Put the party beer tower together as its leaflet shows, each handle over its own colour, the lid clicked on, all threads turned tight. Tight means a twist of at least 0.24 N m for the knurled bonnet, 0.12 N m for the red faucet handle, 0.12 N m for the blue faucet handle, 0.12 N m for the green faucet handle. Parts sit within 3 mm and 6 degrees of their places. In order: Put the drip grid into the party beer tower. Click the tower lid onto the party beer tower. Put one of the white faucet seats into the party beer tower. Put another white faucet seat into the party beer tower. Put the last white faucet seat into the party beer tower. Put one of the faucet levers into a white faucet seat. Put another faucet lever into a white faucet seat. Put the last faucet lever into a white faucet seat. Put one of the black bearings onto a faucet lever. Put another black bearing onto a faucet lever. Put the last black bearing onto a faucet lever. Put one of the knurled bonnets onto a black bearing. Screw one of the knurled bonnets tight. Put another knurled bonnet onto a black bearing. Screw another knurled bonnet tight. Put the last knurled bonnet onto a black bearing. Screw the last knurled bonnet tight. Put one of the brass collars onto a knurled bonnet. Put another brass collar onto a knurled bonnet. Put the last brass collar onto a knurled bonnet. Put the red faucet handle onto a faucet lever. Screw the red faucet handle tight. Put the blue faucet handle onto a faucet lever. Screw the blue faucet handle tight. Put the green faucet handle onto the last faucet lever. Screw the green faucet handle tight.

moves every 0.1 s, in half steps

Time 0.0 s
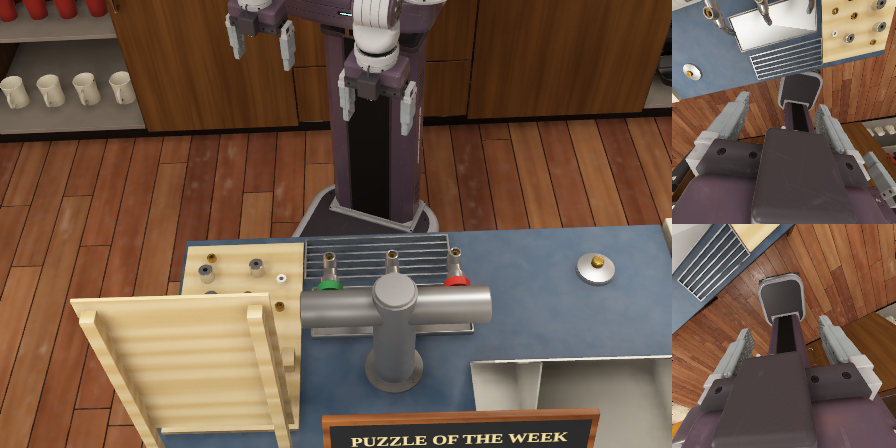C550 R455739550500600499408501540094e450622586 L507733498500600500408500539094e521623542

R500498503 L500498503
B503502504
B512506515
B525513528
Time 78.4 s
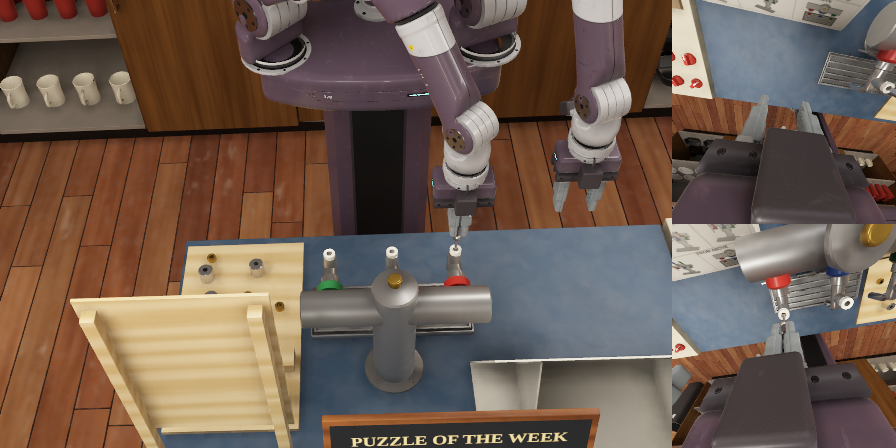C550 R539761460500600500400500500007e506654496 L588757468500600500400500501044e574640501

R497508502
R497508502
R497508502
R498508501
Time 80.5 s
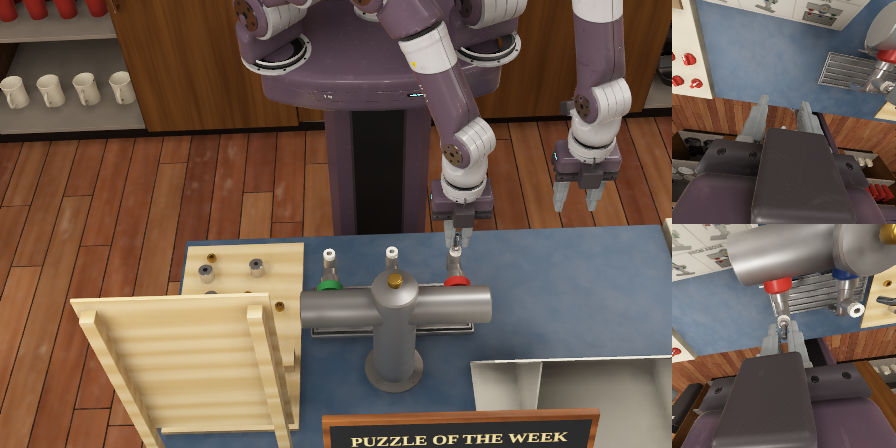C550 R539768460500600500400500500024e508659494 L588757468500600500400500501044e574640501

hold
hold
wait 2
R497478502
R488458501
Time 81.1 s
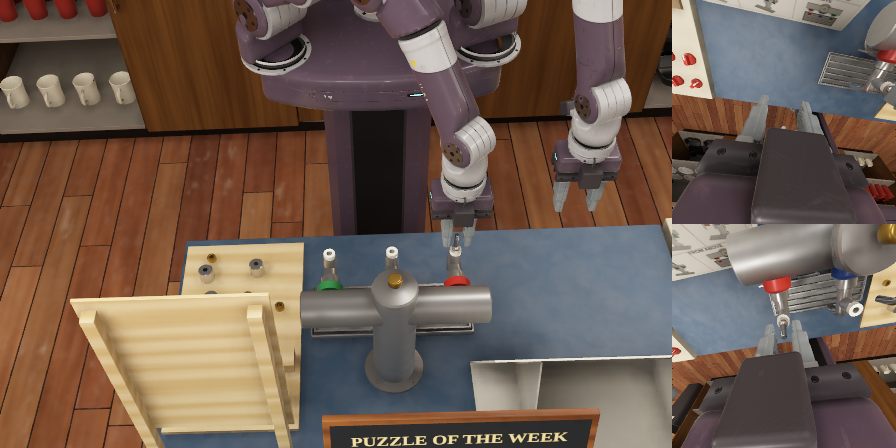C550 R539767460500600500400500500024e507658494 L588757468500600500400500501044e574640501

R457462503
R422476505
R403486502
R396494503
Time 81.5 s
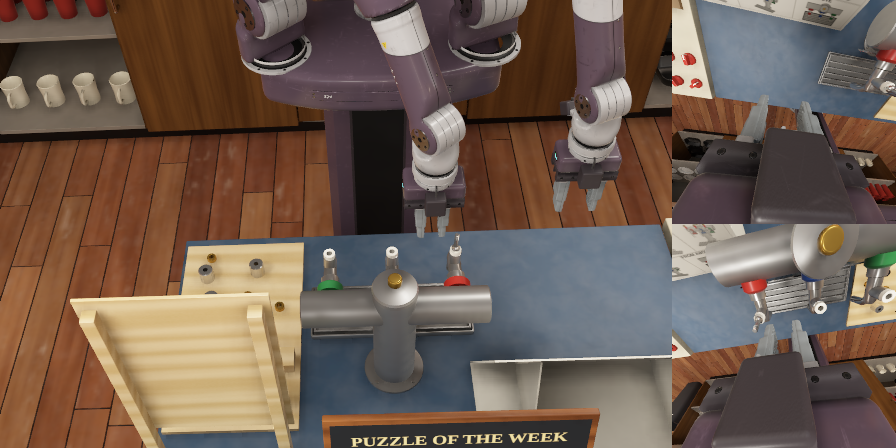C550 R525761460501600500400501500024e498649495 L588757468500600500400500501044e574640501

R394498504
R395500505
R394504504
R396510500
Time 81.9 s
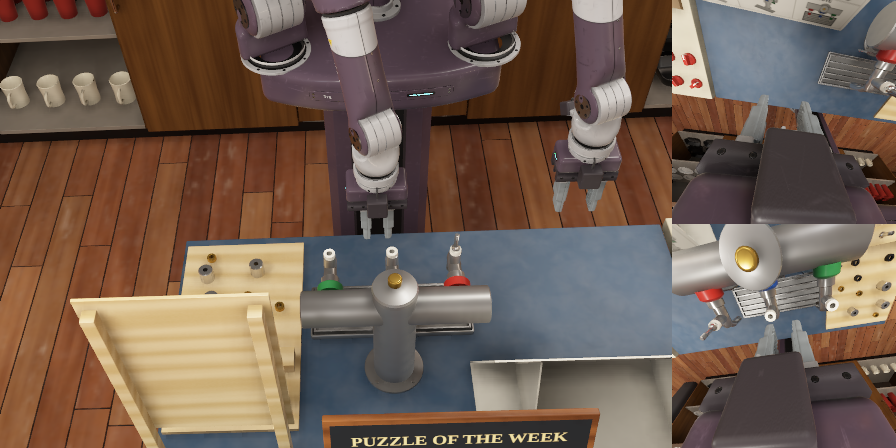C550 R503761460501600500400501500024e486645494 L588757468500600500400500501044e574640501

R396518497
R397524491
R402534488
R407542484
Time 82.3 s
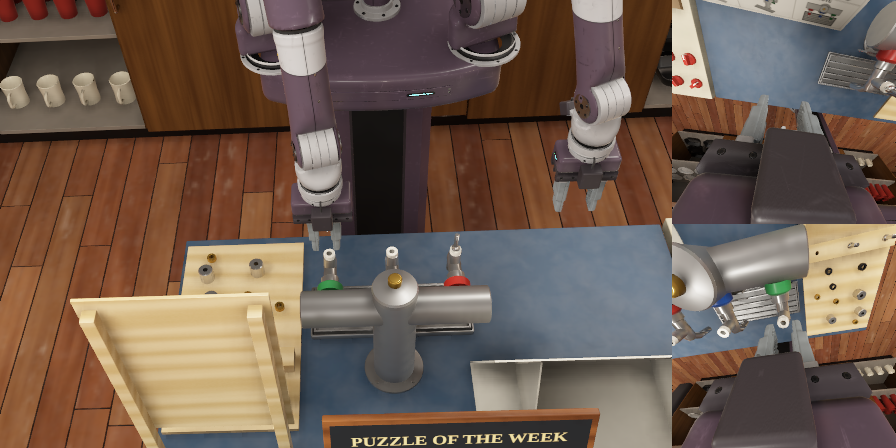C550 R481767458501600500400501500024e474647488 L588757468500600500400500501044e574640501

R411548480
R415554475
R421560473
R424564473
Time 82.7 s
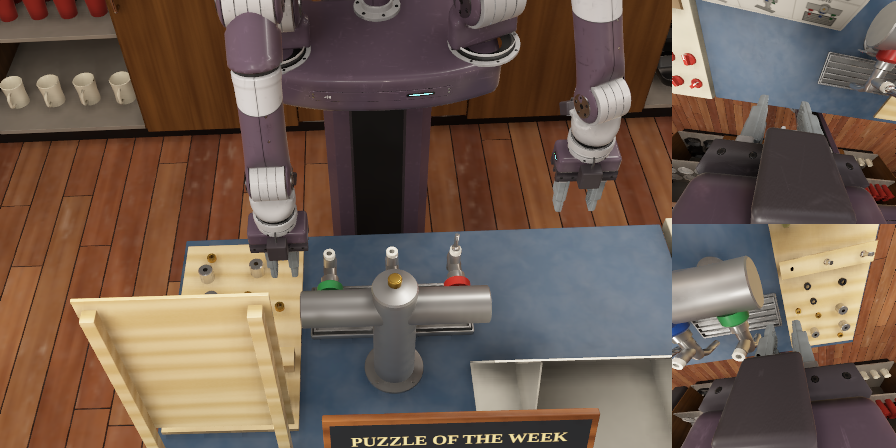C550 R463778452501600500400501500024e462657479 L588757468500600500400500501044e574640501

R425566472
R425566469
R427568471
R428570472
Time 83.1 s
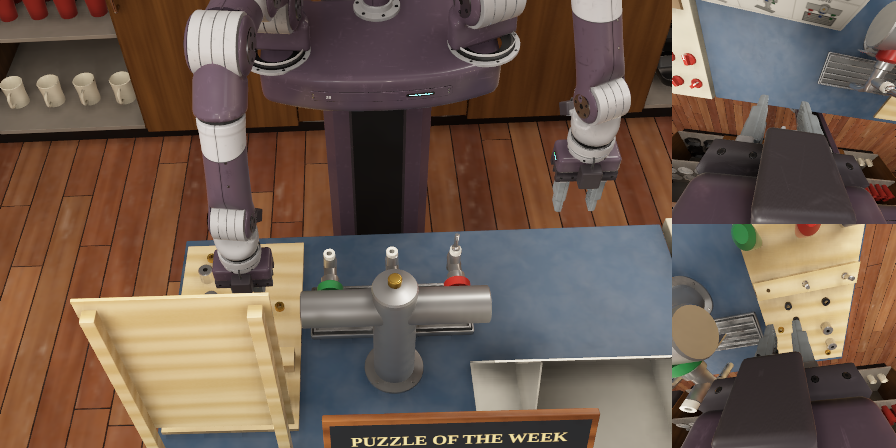C550 R447793446500600500400500500024e451672472 L588757468500600500400500501044e574640501

R438572475498502501500
R450572481
R466562489498500501500
R484544495
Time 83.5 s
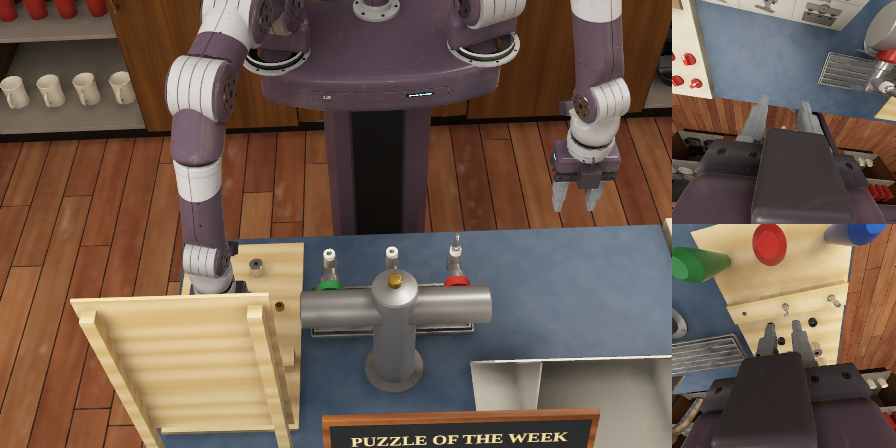C550 R436808441500600501400500501024e443687469 L588757468500600500400500501044e574640501

R494522499
R500506500
hold
hold
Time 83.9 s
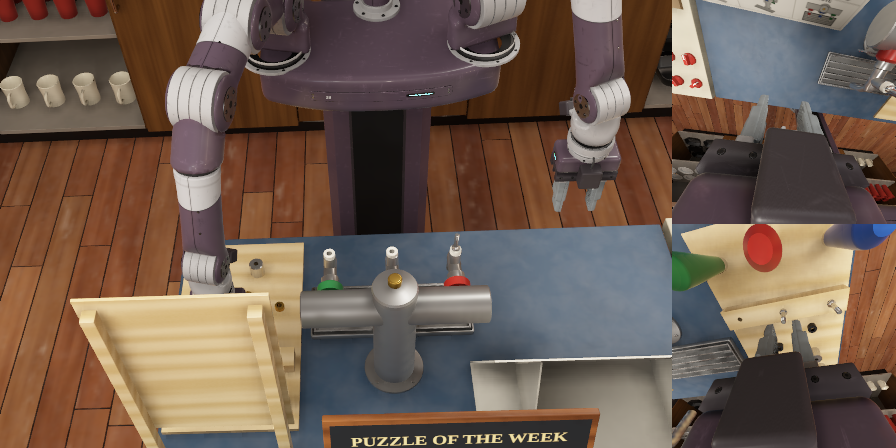C550 R435811441500600500400500501024e443690468 L588757468500600500400500501044e574640501

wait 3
R501498502
hold
R501498502
hold
hold
R500514500
